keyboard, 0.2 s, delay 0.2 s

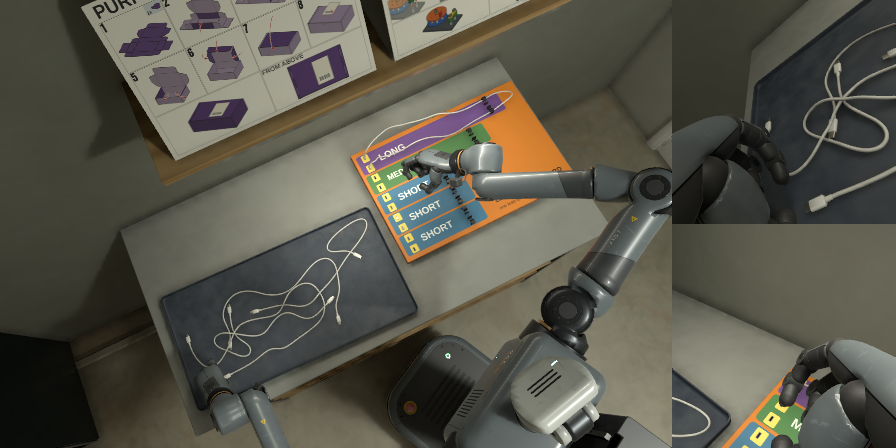R 140 1335 512, -38 86 -33, -65 1 76, 13, tips 17 26 107, 26 67 108, 6 44 75, -13 40 67. L -386 1463 9, -8 100 -5, 67 1 -74, 9, tips 17 -29 108, 26 -65 109, 6 -44 75, -13 -40 67. Base. Camera 1508, -5 96 29, 100 5 0

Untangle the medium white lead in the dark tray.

L> f8 w2 i1 l1
